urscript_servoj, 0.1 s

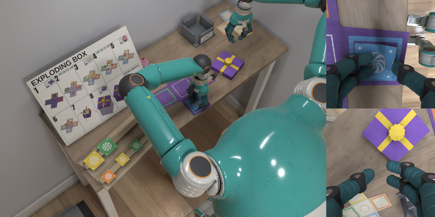R joints 139 82 -119 97 112 -74 -31, 522 -332 910, -1 0 -100, 43 90 -1, 16, tips 0 -17 145, 12 16 146, -12 16 146. L joints 121 31 -93 100 -82 72 -88, 406 -50 799, -6 1 -100, -100 1 6, 21, tips 0 21 145, 12 -18 146, -12 -18 146. Torso joints 388. Base. Camera -162 503 2021, 43 -29 -85, -56 -83 0
servoj([2.4258, 1.4351, -2.0705, 1.6959, 1.9605, -1.2945, -0.5363]) # right
rq_move(223) # right
set_thumb([0.000, -0.017, 0.145]) # right
set_index([0.012, 0.016, 0.146]) # right
set_middle([-0.012, 0.016, 0.146]) # right
servoj([2.1085, 0.5409, -1.6266, 1.7479, -1.4364, 1.2583, -1.5329]) # left
rq_move(212) # left
set_thumb([0.000, 0.021, 0.145]) # left
set_index([0.012, -0.018, 0.146]) # left
set_middle([-0.012, -0.018, 0.146]) # left
set_torso([0.388])
set_base([0.000, 0.000, 0.0000])

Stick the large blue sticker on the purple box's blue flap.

servoj([2.4269, 1.4357, -2.0702, 1.6957, 1.9608, -1.2955, -0.5366]) # right
rq_move(222) # right
set_thumb([0.000, -0.018, 0.146]) # right
set_index([0.012, 0.016, 0.147]) # right
set_middle([-0.012, 0.015, 0.147]) # right
servoj([2.1032, 0.5369, -1.6304, 1.7505, -1.4372, 1.2555, -1.5308]) # left
rq_move(169) # left
set_thumb([0.000, 0.030, 0.145]) # left
set_index([0.012, -0.031, 0.147]) # left
set_middle([-0.012, -0.031, 0.147]) # left
